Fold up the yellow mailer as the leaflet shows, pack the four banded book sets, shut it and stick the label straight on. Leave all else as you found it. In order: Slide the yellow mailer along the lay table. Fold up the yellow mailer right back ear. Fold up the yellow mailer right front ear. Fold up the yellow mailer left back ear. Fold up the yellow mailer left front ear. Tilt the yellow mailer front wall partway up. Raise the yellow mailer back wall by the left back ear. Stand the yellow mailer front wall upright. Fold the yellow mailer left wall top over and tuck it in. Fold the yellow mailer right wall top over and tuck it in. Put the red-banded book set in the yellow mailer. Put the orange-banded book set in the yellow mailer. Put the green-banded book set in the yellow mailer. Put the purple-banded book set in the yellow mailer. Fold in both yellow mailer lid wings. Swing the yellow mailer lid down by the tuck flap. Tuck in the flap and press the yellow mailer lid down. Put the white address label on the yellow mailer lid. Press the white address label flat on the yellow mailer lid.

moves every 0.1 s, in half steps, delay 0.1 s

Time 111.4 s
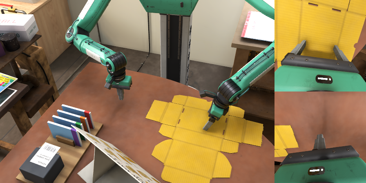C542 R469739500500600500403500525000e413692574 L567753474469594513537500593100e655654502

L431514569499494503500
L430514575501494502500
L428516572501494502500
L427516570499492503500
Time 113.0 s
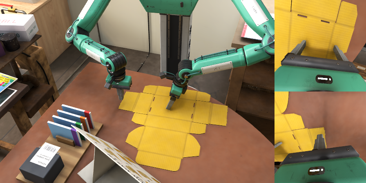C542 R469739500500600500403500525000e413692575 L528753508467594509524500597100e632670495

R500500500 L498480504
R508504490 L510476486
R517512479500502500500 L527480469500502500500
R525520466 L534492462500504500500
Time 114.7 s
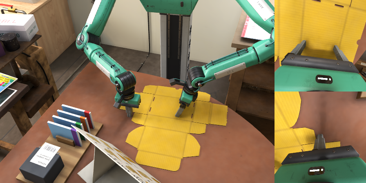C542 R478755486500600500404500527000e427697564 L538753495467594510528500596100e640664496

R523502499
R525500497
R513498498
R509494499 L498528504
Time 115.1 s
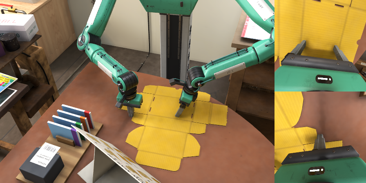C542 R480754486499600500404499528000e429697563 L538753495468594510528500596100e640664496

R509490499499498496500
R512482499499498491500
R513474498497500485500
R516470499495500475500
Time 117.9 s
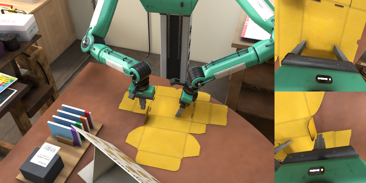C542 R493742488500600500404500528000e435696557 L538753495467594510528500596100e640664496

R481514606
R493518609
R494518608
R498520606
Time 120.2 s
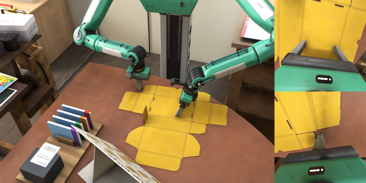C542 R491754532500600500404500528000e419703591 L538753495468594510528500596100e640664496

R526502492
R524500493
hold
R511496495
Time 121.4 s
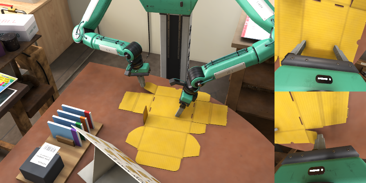C542 R497746531524597494407525527000e415702597 L538753495468594510528500596100e640664496

R543474488
R544484487501500509500
R546494485506500523500
R547504484509500530500
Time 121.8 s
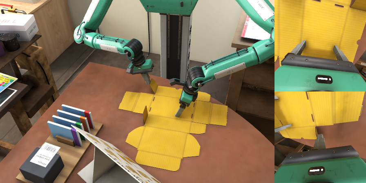C542 R505741529528596492408529526000e420704593 L538753495468594510528500596100e640664496

R546512485510500532500
R543522488508500529500e569510431
R538528488507500524500
R530534491
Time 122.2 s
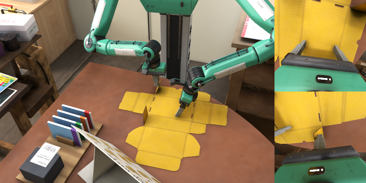C542 R515744526506600499404507528000e435708577 L538753495467594510528500596100e640664496

R523536494501500504500
R515534497
R508526497
R502516499
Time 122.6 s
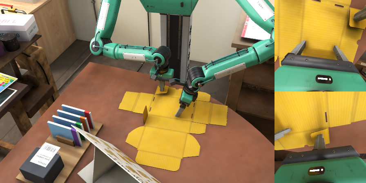C542 R520751524500600500404499528000e442710573 L538753495467594510528500596100e640664496

R500504500
R497486502
R494464502
R494442502
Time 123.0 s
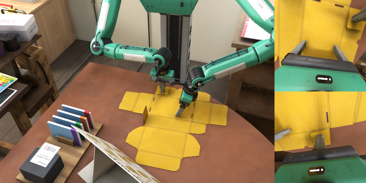C542 R520751524500600500404500528000e443710573 L538753495467594510528500596100e640664496

R497430499e496486476
R500430500e488472457 L498520504
R499438496500496500540e474456440 L502508503500496500460
R499462477495474496540e457438427 L521490495502476496460
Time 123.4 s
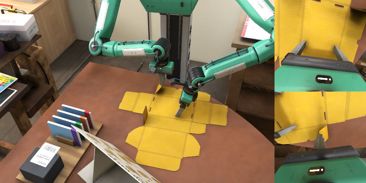C542 R520738524500600500404500528000e441706568 L538753495468594510528500596100e640664496

R499484457490450492540e457436437 L545474484505452489460e535482512
R501494448487438492540e465448456 L553466471507438485460e535476512
R502496450485436493540 L552472459507434485460e530482511
R503498447485436493500 L548484450508434487462e518490509
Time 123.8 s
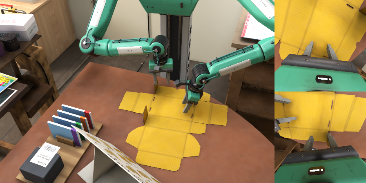C542 R520732516505600494400505497059e433694555 L545749490472596504499495600038e646661498

R500500444487436492500e483474485 L546490444507434485500e512492506
R499512450486438490500e484482494 L544492443507434485500e506494501
R500526458484438491500e481484496 L544492443507432485500e502496499
R499538474484436491500e481488501 L545492445507432485500e498496497
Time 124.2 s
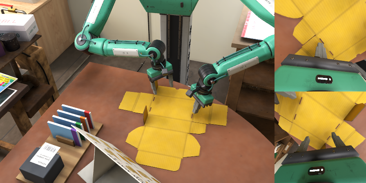C542 R520733504515598489413508451080e429688552 L556746479482598498451492587000e650658500

R499548488485436493500e481492508 L545494442507434485500
R499554498484436491500e482494510 L544502443507434485500
R498552501486438490500 L538510449507436485500
R497544502488450494500 L526522470505452489500
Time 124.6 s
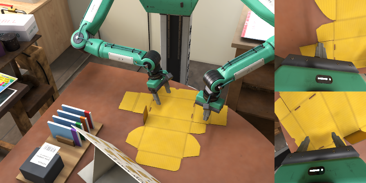C542 R521743500526596488446504416080e425686552 L566746466494600498414496552000e650657499

R499532503492464496500 L508528490503470493500
R499516503496482498500 L500518500502484496500
R499504503499494498500 L499506503
hold
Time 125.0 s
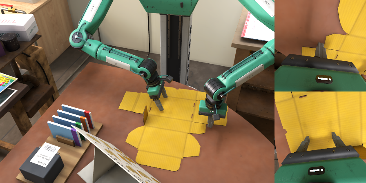C542 R521751500532594491472500404080e424686553 L569751462500600501404500527000e647660499

hold
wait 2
R499498503
R499498506
hold
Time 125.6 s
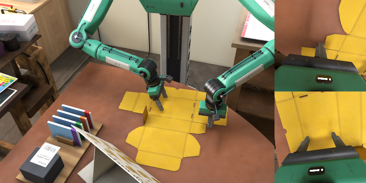C542 R521750500533594491472500404080e423686553 L569751462500600501404500527000e647660499

hold
hold
R502512499 L500508500498502501500
R502524496498498501500 L500516500
R502526499 L498518501
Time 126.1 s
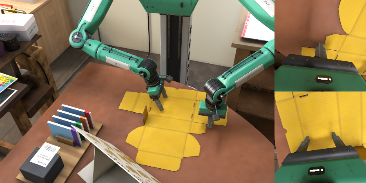C542 R521751500533594491472500404080e424686553 L569752461500600500404500528000e647661499

R498522501 L496514501
L483510504499500498500
R498524501500500500500 L474502508
L477498506
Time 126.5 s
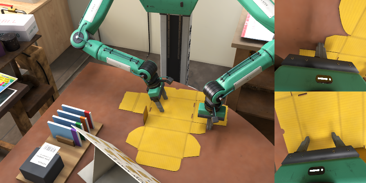C542 R521753500533594490473500404079e425687553 L567755462500600500404500528000e644663498

L482496505
R499522503 L485492506
L485488506501502504500
L483480507502502511500
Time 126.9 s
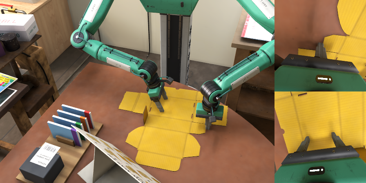C542 R521753500533594490473500404079e424687554 L567754462502600499404502528000e644663498

L483476507504500517500
L481472508508500526500
L478468510511502536500
L472466512510502539500e532490519
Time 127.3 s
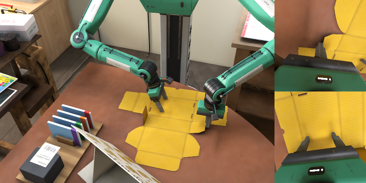C542 R521753500533594490472500404079e424687554 L566750462492600502404492527000e647661500

L467468513511500536500e525492515
L460470516507500524500
L454476517504502509500
L448488519499502491500
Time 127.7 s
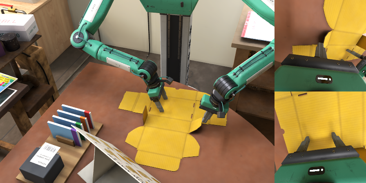C542 R521753500533594490472500404079e424687554 L560742464469595508409468526000e652659502

L446498517495500479500
L449500514491500470500
L453510513489500466500
L456520513490500471500
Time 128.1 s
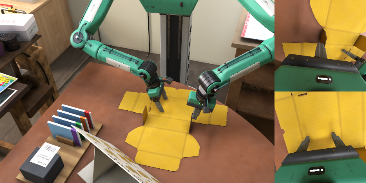C542 R521753500533594490472500404079e424687554 L550741467482598505406482528000e643661496

L462528512493500476500
L468534510
L476536507499500496500
L486532505e476514497
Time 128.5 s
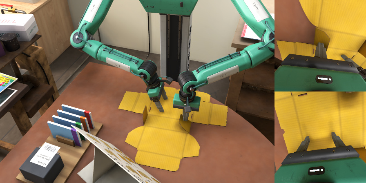C542 R521753500533594490472500404079e424687554 L542747469500600500404500528000e628665491

L492526503e484508499
L496516501
L500502500
L502484499
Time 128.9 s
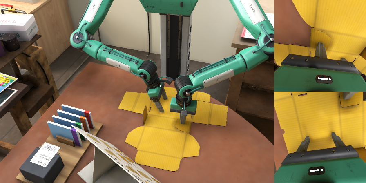C542 R521753500533594490472500404079e424687554 L539753470500600500404500528000e625667491

L511464498
L544448494
L576450494
L596472512
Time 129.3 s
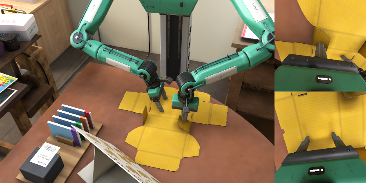C542 R521753500533594490472500404079e424687554 L546744469500600499404500528000e634662492

L596496533e585474536
L585510560e579482540
L571514578e568490543
L563516588e562494545
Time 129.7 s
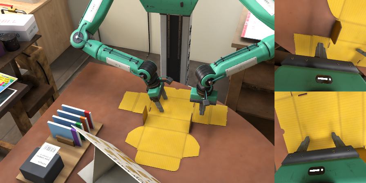C542 R521753500533594490472500404079e424687554 L563743476500600499404500528000e648658499

L560516590e558492545
L558520591e553492546
L551524589e547494543
L537524574
